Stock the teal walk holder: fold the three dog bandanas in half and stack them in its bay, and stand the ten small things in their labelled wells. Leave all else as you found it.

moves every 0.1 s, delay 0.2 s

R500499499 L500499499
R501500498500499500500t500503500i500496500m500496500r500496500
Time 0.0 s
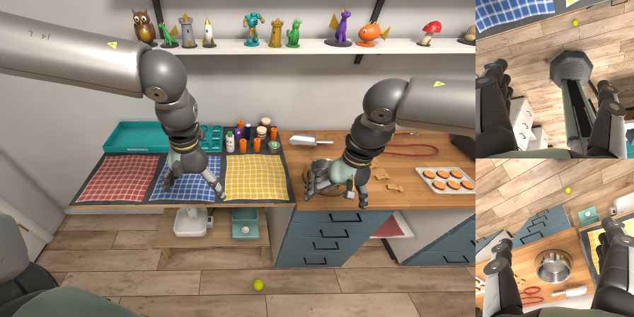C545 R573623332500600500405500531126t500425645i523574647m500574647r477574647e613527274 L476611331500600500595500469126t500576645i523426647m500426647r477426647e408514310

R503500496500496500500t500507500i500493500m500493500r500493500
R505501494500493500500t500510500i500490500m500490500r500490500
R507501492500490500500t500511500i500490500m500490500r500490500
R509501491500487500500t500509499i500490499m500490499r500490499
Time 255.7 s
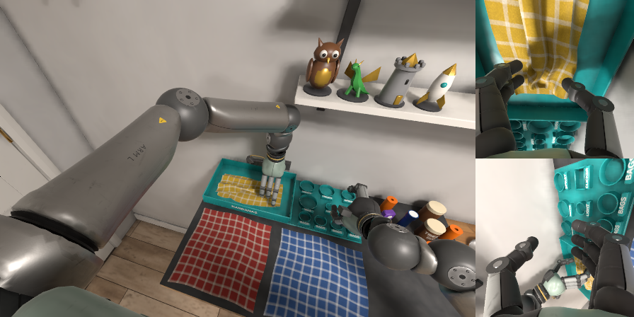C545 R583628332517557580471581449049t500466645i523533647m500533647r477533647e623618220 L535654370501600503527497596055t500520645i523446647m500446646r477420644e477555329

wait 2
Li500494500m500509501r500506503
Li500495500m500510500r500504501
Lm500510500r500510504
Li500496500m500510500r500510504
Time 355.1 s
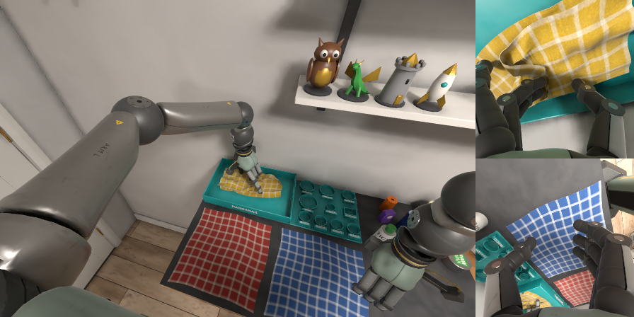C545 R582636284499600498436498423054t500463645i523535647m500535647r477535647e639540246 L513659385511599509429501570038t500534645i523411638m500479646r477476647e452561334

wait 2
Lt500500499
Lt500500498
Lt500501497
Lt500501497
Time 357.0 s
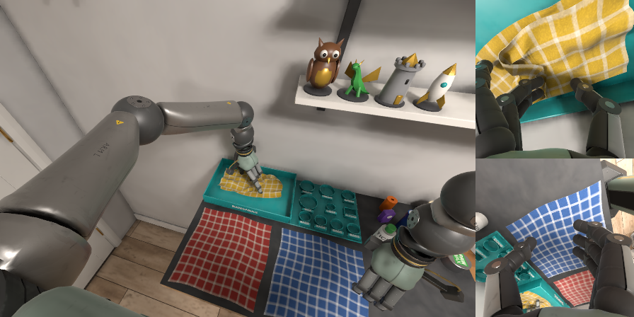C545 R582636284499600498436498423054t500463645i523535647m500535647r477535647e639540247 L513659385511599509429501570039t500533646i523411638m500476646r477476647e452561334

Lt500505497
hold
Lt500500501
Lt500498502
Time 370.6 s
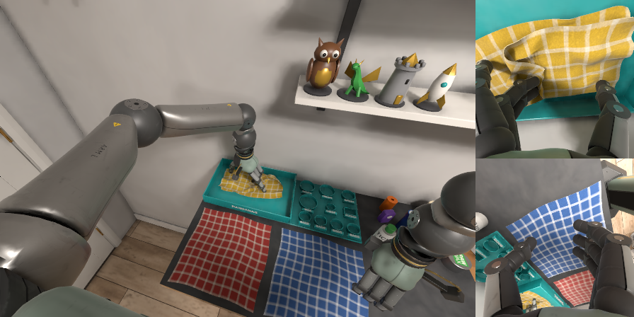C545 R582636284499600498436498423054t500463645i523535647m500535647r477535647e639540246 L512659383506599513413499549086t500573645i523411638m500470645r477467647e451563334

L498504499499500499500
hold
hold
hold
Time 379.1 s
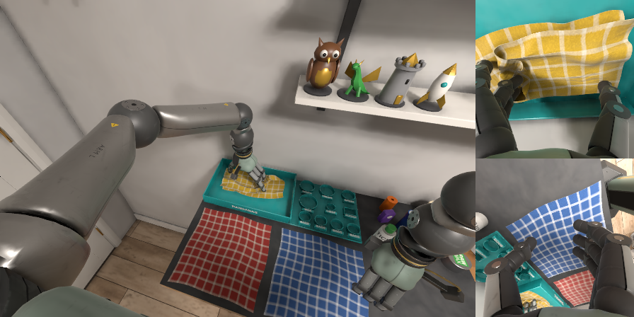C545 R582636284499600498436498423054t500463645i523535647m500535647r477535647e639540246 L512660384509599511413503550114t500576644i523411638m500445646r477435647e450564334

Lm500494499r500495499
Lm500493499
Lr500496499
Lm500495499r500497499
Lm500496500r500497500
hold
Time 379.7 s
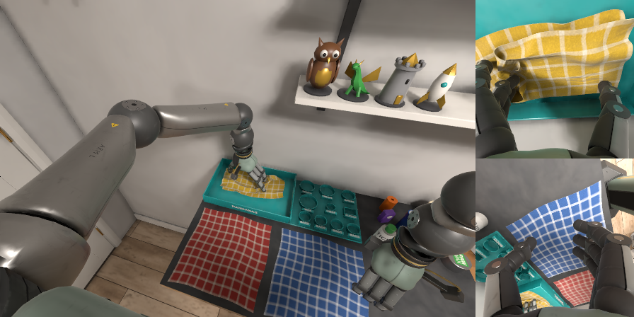C545 R582636284499600498436498423054t500463645i523535647m500535647r477535647e639540246 L512660383509599511413502550119t500576644i523411638m500439646r477430646e450564334

Lm500497500r500498500
Lm500497500r500497499
Lm500497500r500496499
Lm500497500
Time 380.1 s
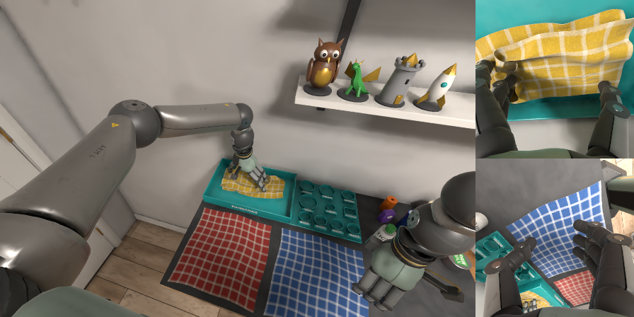C545 R582636284499600498436498423054t500463645i523535647m500535647r477535647e639540246 L512660383509599511413502550123t500576644i523411638m500436646r477427646e450564334

Lm500497500r500497499
Lm500497500r500497499
Lm500497500r500497499
Lm500496499r500497499
Lm500496499r500497499
Lm500496499
Lt500497501
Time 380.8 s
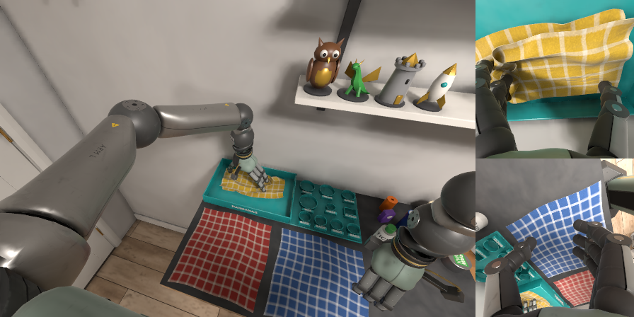C545 R582636284499600498436498423054t500463645i523535647m500535647r477535647e639540246 L512660383509599511413502550126t500577643i523411638m500429645r477420644e450564334

Lm500497500
hold
Lm500497499
Lm500496499
hold
Lm500497499
Lm500496499
L499499499500500500500
L499500498499500499500m500496499
L499499498m500498499
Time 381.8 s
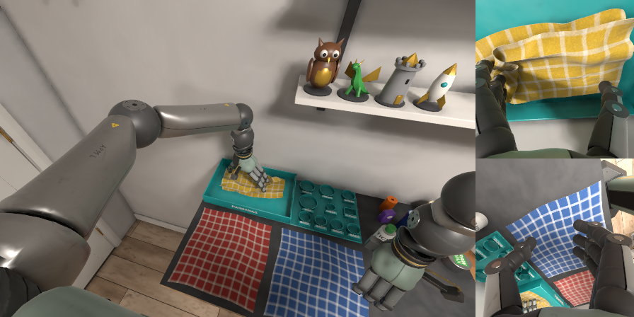C545 R582636284499600498436498423054t500463645i523535647m500535647r477535647e639540246 L512660383509599511413502550126t500577643i523411638m500420643r477418643e450564334

L498495498
L499491499
L499487499
L499486499
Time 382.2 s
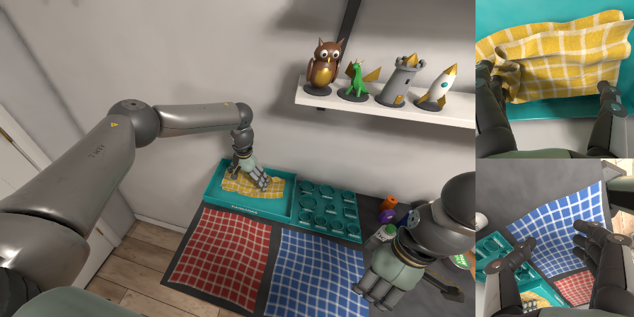C545 R582636284499600498436498423054t500463645i523535647m500535647r477535647e639540246 L511659383509599511413503550126t500575644i523411638m500416642r477418643e449563333

L499488499
L499493499
hold
hold
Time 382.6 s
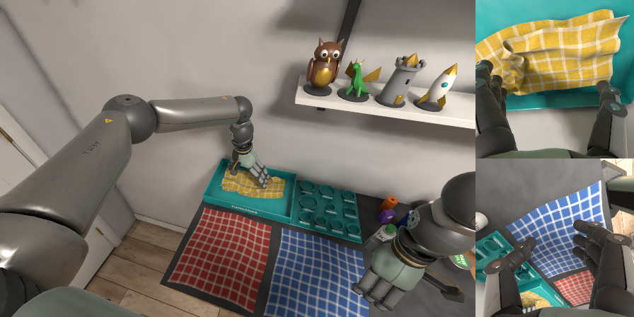C545 R582636284499600498436498423054t500463645i523535647m500535647r477535647e639540246 L511654383510599511413503550126t500574644i523411638m500416642r477418643e448561334

Lt500499501i500496497m500507503r500507503
Li500494496m500504502r500505502
Lm500510504r500510504
Lt500500501m500510504r500510504
Li500497498m500510504r500510504
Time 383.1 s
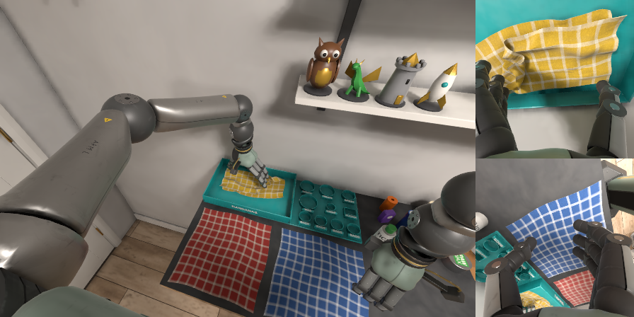C545 R582636284499600498436498423054t500463645i523535647m500535647r477535647e639540246 L511653383510599510413503550126t500574645i523408637m500420644r477422645e448560334

Lt500501500m500510503r500510503
Lt500501500i500498499m500510503r500510503
Li500498499m500510503r500510503
Li500498498m500510502r500510502
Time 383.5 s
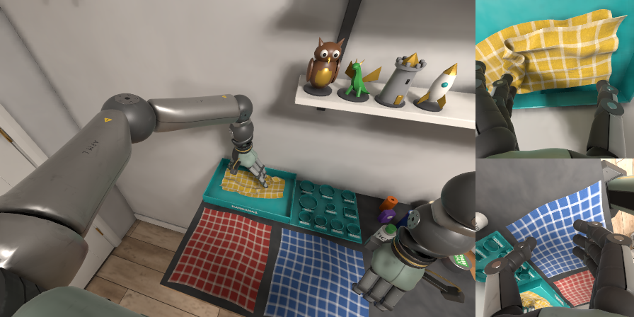C545 R582636284499600498436498423054t500463645i523535647m500535647r477535647e639540246 L511654383510599510413503550126t500574645i523404634m500430648r477433649e448560334

Lm500510502r500510502
Lm500510502r500510502
Li500499500m500510501r500510501
Li500501501m500510501r500510501
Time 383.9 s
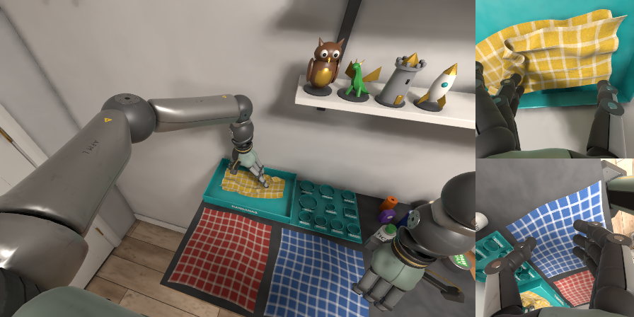C545 R582636284499600498436498423054t500463645i523535647m500535647r477535647e639540246 L511654383510599510413503550115t500575645i523402632m500442651r477444652e448560334

L501499498500501500500i500500501m500510501r500510501
L503499497500502500500m500510500r500510500
L505499496500503501500i500499499m500510500r500510500
L507498495500503501500i500499499m500510500r500510500
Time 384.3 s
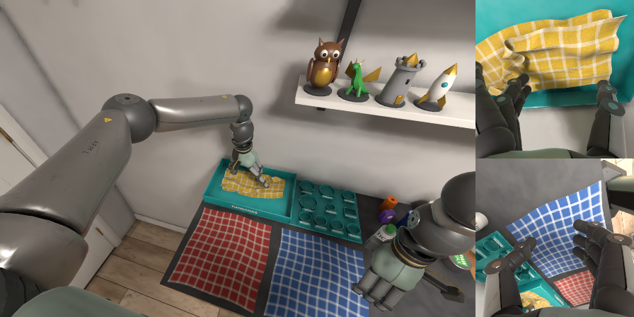C545 R582636284499600498436498423054t500463645i523535647m500535647r477535647e639540246 L512654383510599510414503550104t500575645i523401632m500454652r477456653e448560334

L509498494500504501500i500497497m500510499r500510499
L510499493500505501500i500497497m500510499r500510499
L510499493500505501500m500510499r500509499
L510498493500505501500i500497497m500510498r500507498
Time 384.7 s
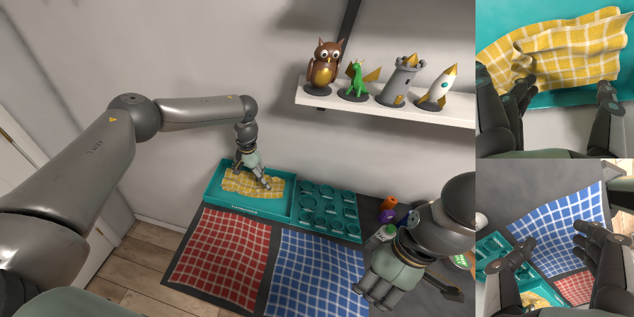C545 R582636284499600498436498423054t500463645i523535647m500535647r477535647e639540246 L515653381509599510416502554092t500575645i523402633m500465652r477467653e451560334

L511498493500506501500t500501499i500497497m500509498r500505498
L511499493500505501500m500507498r500504498
L509499494500504501500i500497497m500506498r500504498
L508499494500504501500m500505498r500504498
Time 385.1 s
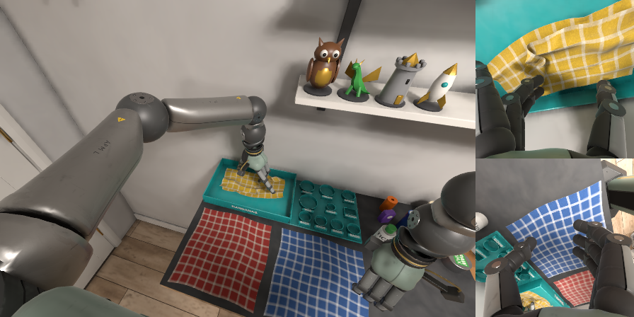C545 R582636284499600498436498423054t500463645i523535647m500535647r477535647e639540246 L520653378508599509421501561080t500575645i523403634m500477650r477477651e456560333

L506499496500503500500t500501500i500496497m500504498r500504498
L504499497500502500500i500496497m500503498r500504498
Lr500504498
Lt500501499i500497497
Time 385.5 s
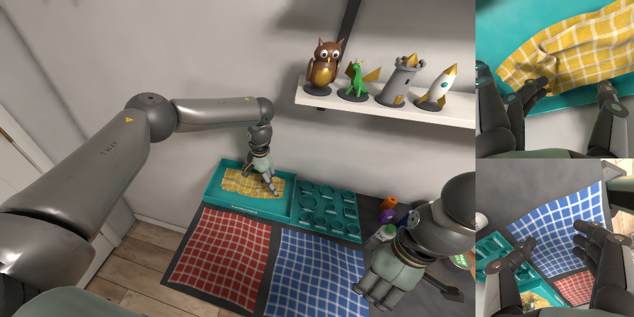C545 R582636284499600498436498423054t500463645i523535647m500535647r477535647e639540246 L524653377507599508425500566075t500576644i523404635m500483648r477482649e460559333

Lt500501500i500497497
Li500497497
Lt500501500i500497497
L499500499
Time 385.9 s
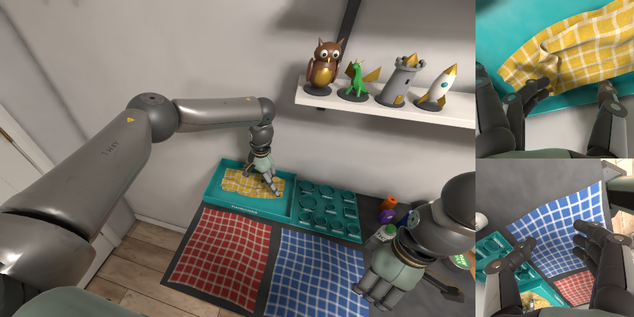C545 R582636284499600498436498423054t500463645i523535647m500535647r477535647e639540246 L524653376507599508425500566074t500577644i523402633m500485647r477485647e460559333

L498501499499501500500
L498502500499501499500i500497497
L498503501
L497505501499500499500
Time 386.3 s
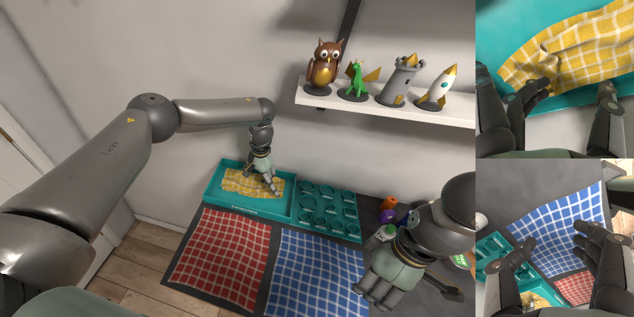C545 R582636284499600498436498423054t500463645i523535647m500535647r477535647e639540246 L524653376507599507425500567075t500578644i523403634m500485647r477485647e460560333

L497505501499500499500i500497497
L497506502499500499500
L497505502499500499500
L497505501499500499500i500496497
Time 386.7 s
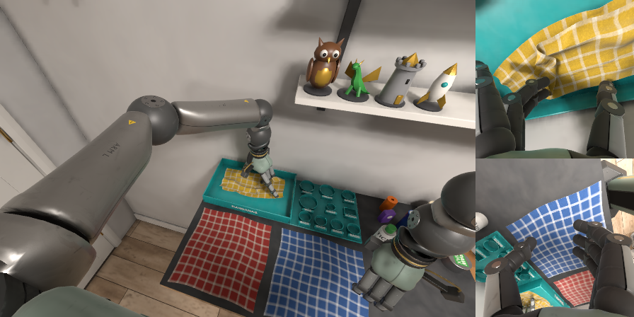C545 R582636284499600498436498423054t500463645i523535647m500535647r477535647e639540246 L524656377509599506426502567075t500578644i523404635m500485647r477485647e460561333

L498504501499500499500i500496497
L498503500
L499501500500500499500i500497497
Li500497497
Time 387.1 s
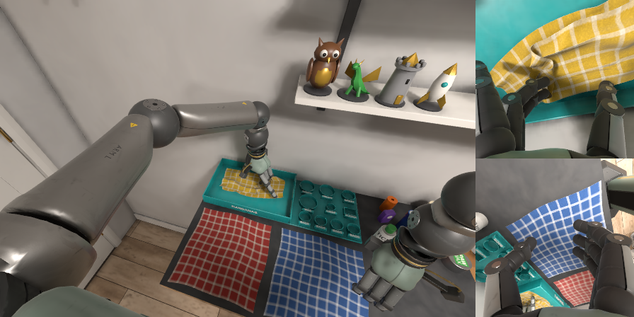C545 R582636284499600498436498423054t500463645i523535647m500535647r477535647e639540246 L523658378510599504426504567075t500578644i523404635m500485647r477485647e460563333

L498499499i500497497
Li500497497
hold
hold
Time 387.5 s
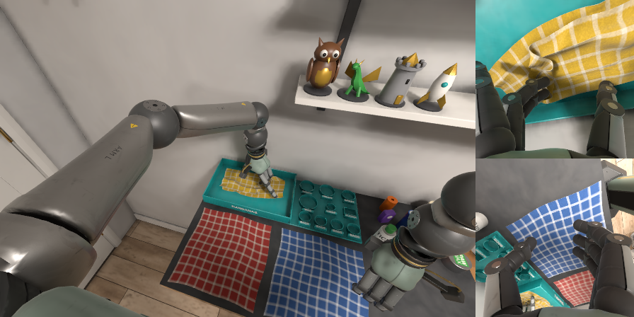C545 R582636284499600498436498423054t500463645i523535647m500535647r477535647e639540246 L523659379511599504426505567075t500578644i523402634m500485647r477485647e460563333

L499501499i500497497
L500503499
L500504499
L499504499i500496497
L499504499
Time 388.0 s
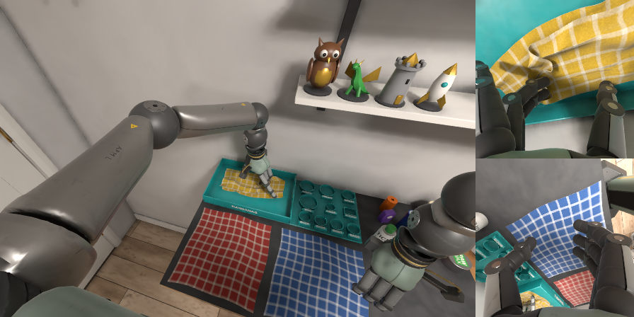C545 R582636284499600498436498423054t500463645i523535647m500535647r477535647e639540246 L523659379511599504426505567076t500579644i523404635m500485646r477485647e460564333

hold
Li500497497
L498504499i500497497
Li500497497
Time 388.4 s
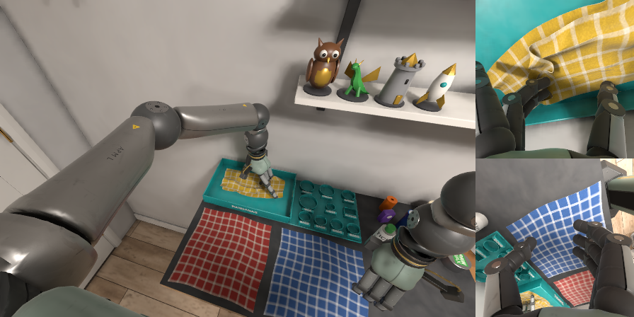C545 R582636284499600498436498423054t500463645i523535647m500535647r477535647e639540247 L523660379510599505426504567076t500580643i523401632m500486646r477485647e461564333

Li500497497
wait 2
Lm500494500r500496499
Li500497497m500491502r500490502
Lm500491502
Lm500491502r500490502
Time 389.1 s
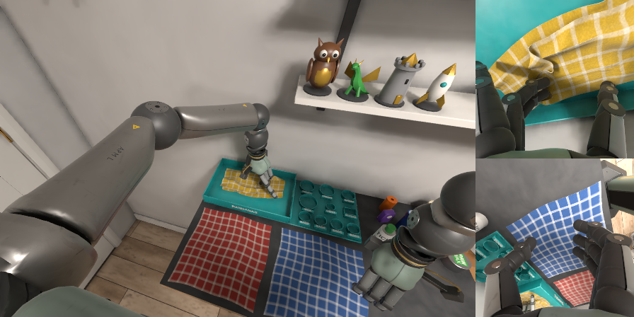C545 R582636284499600498436498423054t500463645i523535647m500535647r477535647e639540247 L523660379510599505426504567078t500580643i523403634m500485645r477484646e461564333

Li500497497m500490502r500490502
Lr500491501
Lm500490502r500491501
Li500496497m500490502r500492500
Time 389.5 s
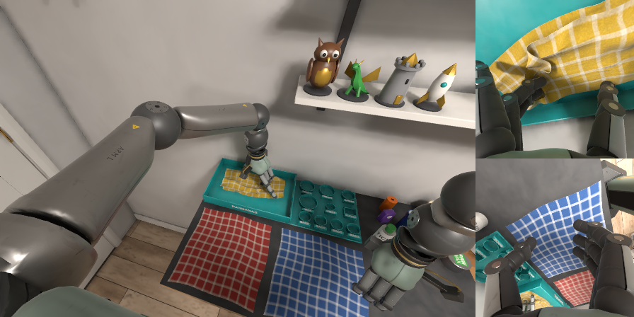C545 R582636284499600498436498423054t500463645i523535647m500535647r477535647e639540246 L523660379510599505426504567082t500580644i523404635m500480646r477472649e461564333

Lt500498501m500490502r500492500
Lm500490502r500492500
Li500497498m500490502r500492500
Li500497497r500493499
